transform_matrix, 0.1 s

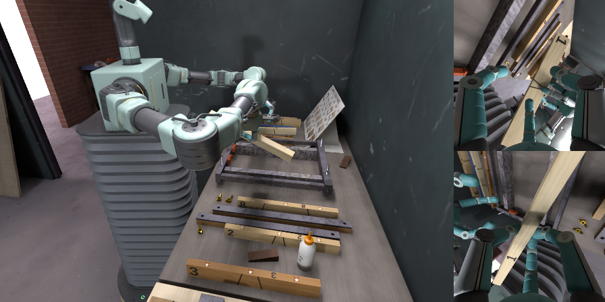R 444 -85 265, 0 58 -81, -58 -66 -47, 14, tips 0 -25 147, 9 7 142, -2 8 144. L 493 28 264, 0 -76 -65, 87 -33 38, 79, tips 0 47 147, 41 -24 147, -41 -24 147. Base. Camera 391 -948 663, -3 88 -48, 100 2 -3
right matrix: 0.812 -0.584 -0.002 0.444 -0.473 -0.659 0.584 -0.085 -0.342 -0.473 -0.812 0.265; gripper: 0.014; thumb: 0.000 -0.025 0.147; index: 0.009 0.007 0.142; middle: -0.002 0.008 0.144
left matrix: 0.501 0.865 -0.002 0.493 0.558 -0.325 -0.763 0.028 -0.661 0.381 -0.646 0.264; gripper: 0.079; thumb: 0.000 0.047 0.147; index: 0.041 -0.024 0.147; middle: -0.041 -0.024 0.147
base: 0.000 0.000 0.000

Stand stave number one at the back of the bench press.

right matrix: 0.931 -0.364 -0.004 0.461 -0.280 -0.724 0.631 -0.060 -0.232 -0.586 -0.776 0.252; gripper: 0.000; thumb: 0.000 -0.005 0.138; index: -0.002 -0.001 0.135; middle: 0.010 -0.008 0.133
left matrix: 0.501 0.865 -0.002 0.493 0.558 -0.325 -0.764 0.028 -0.661 0.382 -0.646 0.264
